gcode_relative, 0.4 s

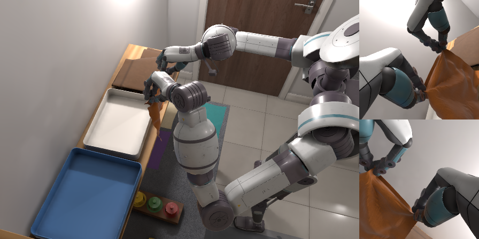R 652 51 609, 47 0 -88, 87 17 47, 0, tips 20 48 154, 30 60 154, 6 58 153. L 658 197 622, 47 0 -88, -57 76 -30, 0, tips 21 -47 153, 30 -63 155, 6 -60 154. Base. Camera 420 898 1522, 10 -57 -82, -97 -23 4

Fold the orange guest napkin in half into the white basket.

T1 G91 G1 X-56.4 Y-21.0 Z-38.6 A-0.4 B4.3 C0.7 S0.2
T2 G91 G1 X-56.6 Y-21.0 Z-38.4 A0.2 B4.2 C-0.5 S0.0
